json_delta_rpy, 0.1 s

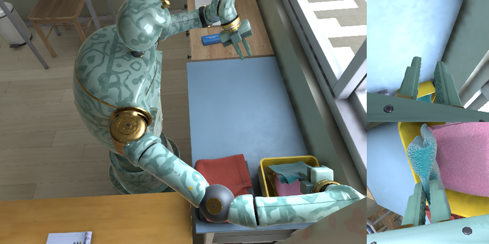R 635 -335 942, -3 61 -79, 2 -79 -61, 8. L 512 140 1012, 46 -28 -84, 88 0 48, 20. Base. Camera 315 -614 1695, -5 55 -83, 100 0 -6

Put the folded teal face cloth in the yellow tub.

{"right": {"position": {"x": 0.7, "y": -5.9, "z": -2.6}, "rotation": {"roll": -1.6, "pitch": -0.4, "yaw": 0.0}, "grip": 0.02}}
